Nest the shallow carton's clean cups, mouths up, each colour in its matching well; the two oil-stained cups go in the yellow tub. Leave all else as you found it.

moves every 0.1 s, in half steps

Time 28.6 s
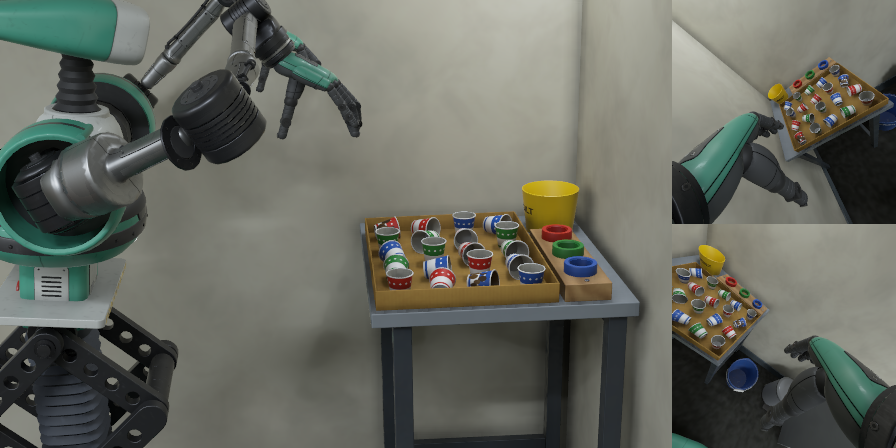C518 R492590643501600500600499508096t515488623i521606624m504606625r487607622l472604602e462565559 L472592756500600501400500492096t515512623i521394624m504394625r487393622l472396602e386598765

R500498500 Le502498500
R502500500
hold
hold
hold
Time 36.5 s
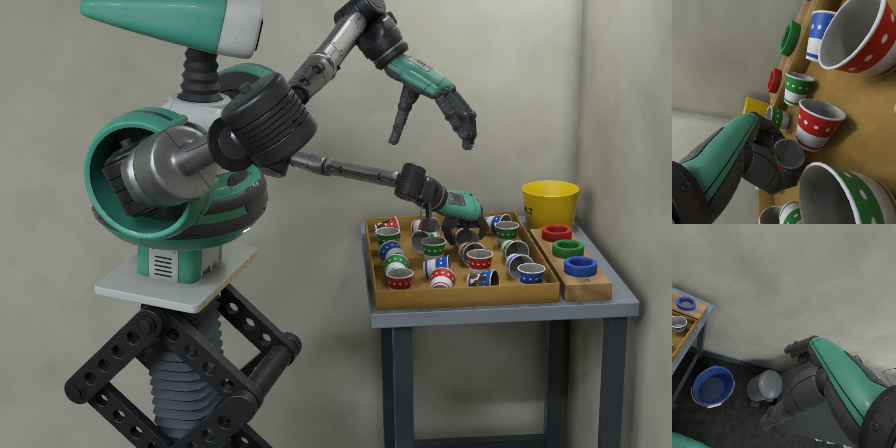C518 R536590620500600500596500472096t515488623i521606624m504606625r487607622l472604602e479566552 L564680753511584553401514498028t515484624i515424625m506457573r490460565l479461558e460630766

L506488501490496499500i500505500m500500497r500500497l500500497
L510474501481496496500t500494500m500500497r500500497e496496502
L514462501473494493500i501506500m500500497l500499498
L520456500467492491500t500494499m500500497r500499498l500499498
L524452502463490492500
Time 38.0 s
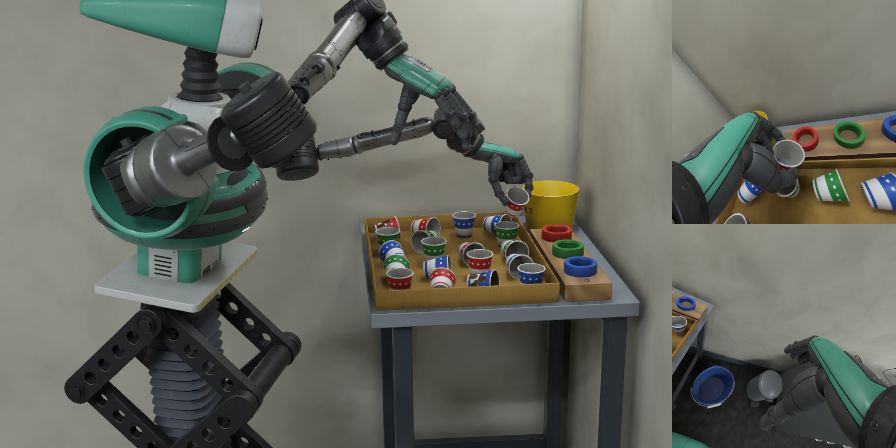C518 R536590620500600500596500472096t515488623i521606624m504606625r487607622l472604602e479565552 L592656750526593474409514460025t515481624i515426625m506456566r490459559l478460554e474631763

L556502498463488490500
L552506497463488490500
L550508497463490490500
L544512497461490490500
L538510500463490492500
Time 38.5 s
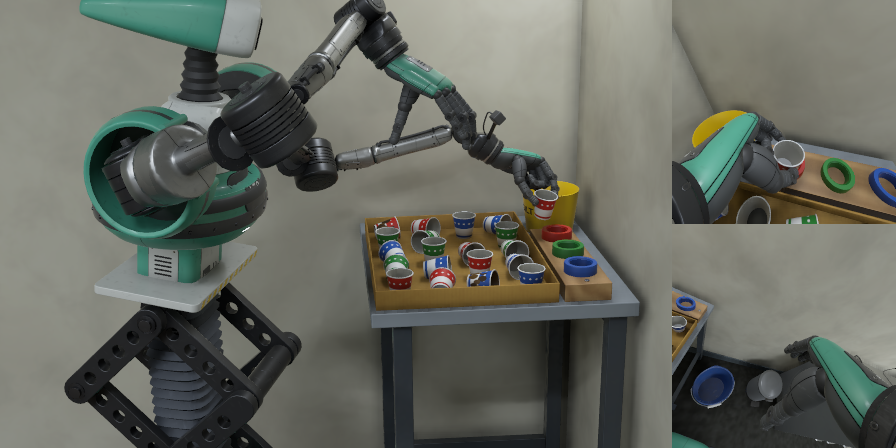C518 R536590620500600500596500472096t515488623i521606624m504606625r487607622l472604602e479565552 L606657748537576447415505448025t515481624i515426625m506456566r490459559l478460554e484636756

L530510499467490491500
L524508498475492493500
L512506499485496495500
L504500502
hold
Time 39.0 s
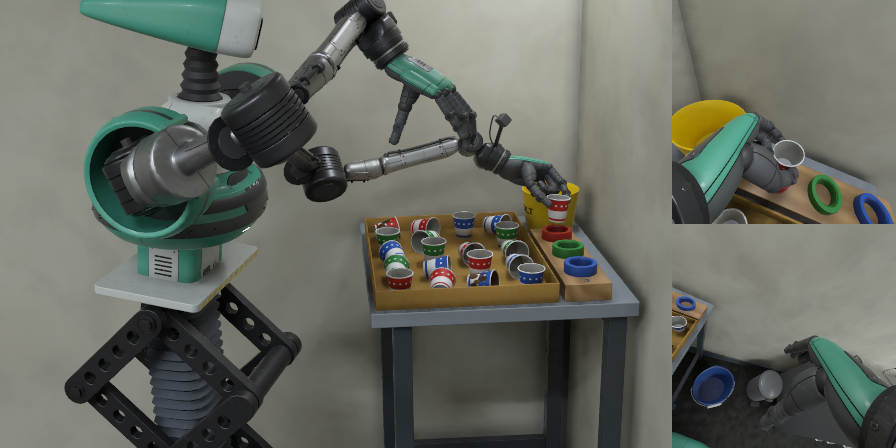C518 R536590620500600500596500472096t515488623i521606624m504606625r487607622l472604602e479565552 L612659748543563435418498443025t515481624i515426625m506456566r490459559l478460554e488639752

hold
hold
L498510498506500495500t500494500i501505500
L494522497509500491500
L494534497507500493500
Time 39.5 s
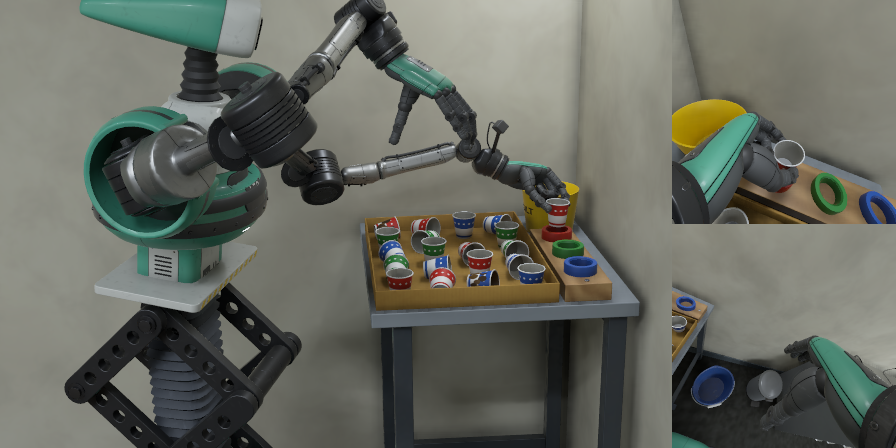C518 R536590620500600500596500472096t515488623i521606624m504606625r487607622l472604602e479565552 L611662747546564438418504443024t515480624i515426626m506456566r490459559l478460554e486641751

L498536500t500497499i500504499
L500534500t500499500i500501500
L500524500t500501500i500499500
L500512500t500501500i500498500
Lt500502500i500498500
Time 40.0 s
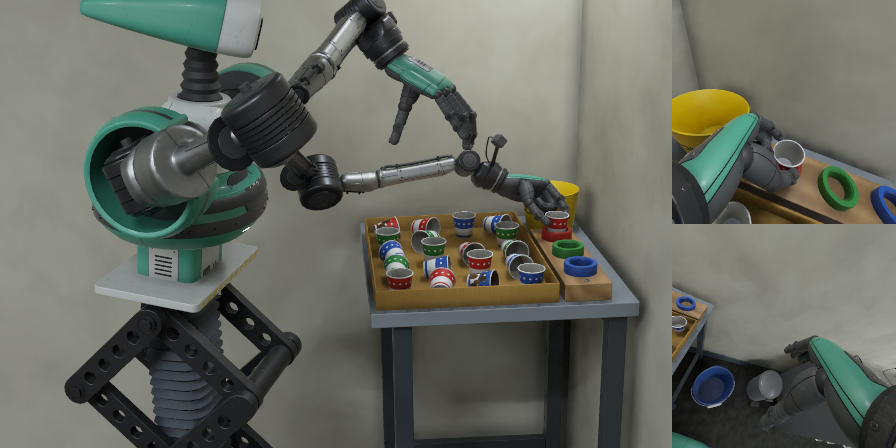C518 R536590620500600500596500472096t515488623i521606624m504606625r487607622l472604602e479565552 L611668748546564438418505443027t515482624i515425626m506456566r490459559l478460554e485643749

Lt500503500i500498500
Lt500505500i500495500m500500501r500500501l500500501
Lt500508500i500491500m500501504r500500502l500501502
Li500493500m500501505l501501504
Lm500500505r500500502l501501504
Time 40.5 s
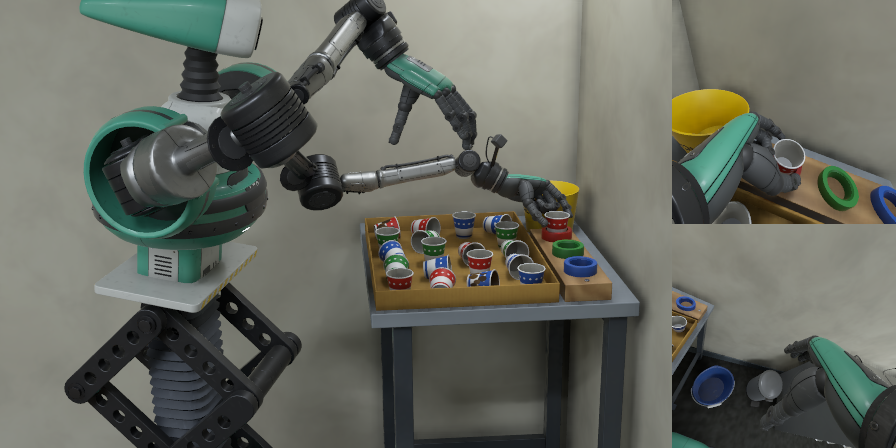C518 R536590620500600500596500472096t515488623i521606624m504606625r487607622l472604602e479565552 L611668748546564438418505443039t515490624i515416626m506457571r490459561l479461557e485643749

L491498507504500504500m500500504r500500502
L480498516511500509500r500500502l500500502
L466498524518498514500r500500502
L456498525522498518500r500500502
L450498521524498522500
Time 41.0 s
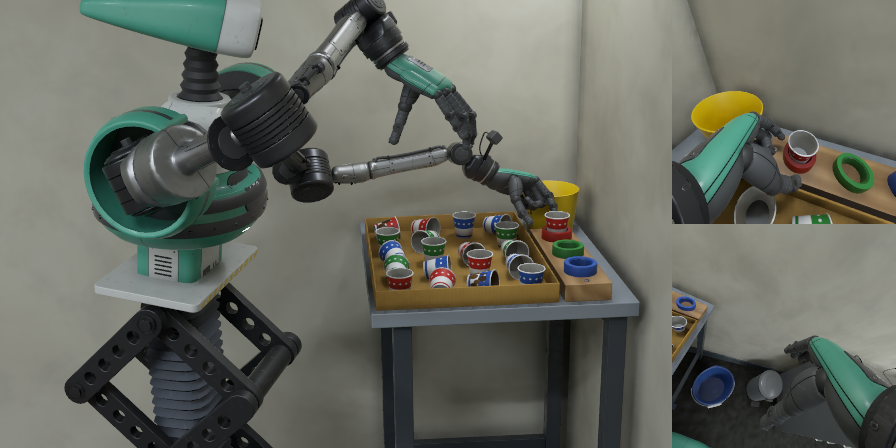C518 R536590620500600500596500472096t515488623i521606624m504606625r487607622l472604602e479565552 L603668753539577449418503443040t515491624i515416626m506457574r490459565l478461559e481640754

L446500518527500523500r500501501
L445500514529500523500r500501501e469472533
L447502510527500523500e473472529
L452502507522500520500
L460502506518500516500
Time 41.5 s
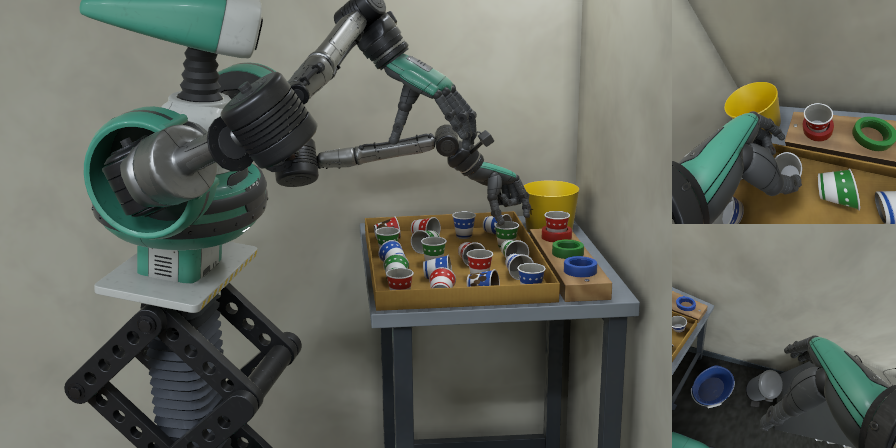C518 R536590620500600500596500472096t515488623i521606624m504606625r487607622l472604602e479565552 L589669757523592468418501443040t515491624i515416626m506457574r490460566l478461559e473634762

L474502503511500511500
hold
hold
hold
hold
L498512500
